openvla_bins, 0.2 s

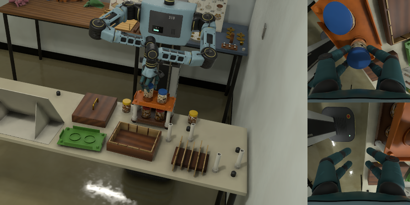R -40 -155 2090, -9 82 56, -20 54 -82, 33, tips 19 -25 131, 19 25 131, -19 24 131, -19 -25 131. L -27 -86 1943, -9 82 57, -65 38 -66, 33, tips 19 24 130, 19 -25 131, -19 -24 131, -19 24 130. Base. Camera 1247, 9 -82 -56

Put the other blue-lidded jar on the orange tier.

128 128 128 128 128 128 78 128 128 128 128 128 128 128 128 128 128 128 128 128 135 133 128 128 128 42 128 128 128 128 128 128 128 128 128 128 129 128 128 128 128
